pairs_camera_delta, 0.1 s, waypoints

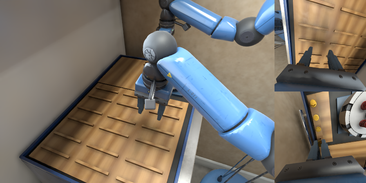R 138 -190 836, 6 77 63, -38 61 -70, 13. L 42 63 543, -4 71 70, -92 -29 25, 52. Base. Camera 476, -6 -77 -64

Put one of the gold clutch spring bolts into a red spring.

R: position x=+4 y=-1 z=-2 rotation rx=+0.4 ry=-0.2 rz=+1.1 grip=-6 | L: position x=+3 y=-2 z=-2 rotation rx=+0.1 ry=-0.2 rz=+0.2 | base forward=-50 left=-24 turn_left=+0.9
